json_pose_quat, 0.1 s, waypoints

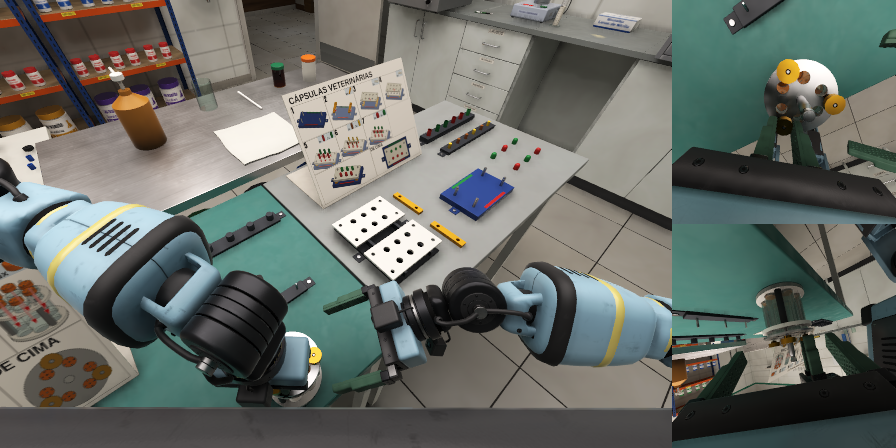R 289 -1 109, -13 88 -46, -99 -14 1, 110. L 235 88 101, 1 -1 -100, -3 -100 1, 21. Base. Head 0 47. Camera 119 0 562, 68 0 -73, 0 -100 0
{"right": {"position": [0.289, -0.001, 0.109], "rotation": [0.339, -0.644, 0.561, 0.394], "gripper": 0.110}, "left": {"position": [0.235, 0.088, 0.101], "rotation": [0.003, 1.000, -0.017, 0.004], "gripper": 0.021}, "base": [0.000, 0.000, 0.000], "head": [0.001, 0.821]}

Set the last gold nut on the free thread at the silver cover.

{"right": {"position": [0.282, 0.007, 0.097], "rotation": [0.387, -0.608, 0.529, 0.447]}, "left": {"position": [0.235, 0.088, 0.099], "rotation": [0.002, 1.000, -0.014, 0.003], "gripper": 0.000}, "head": [0.004, 0.820]}
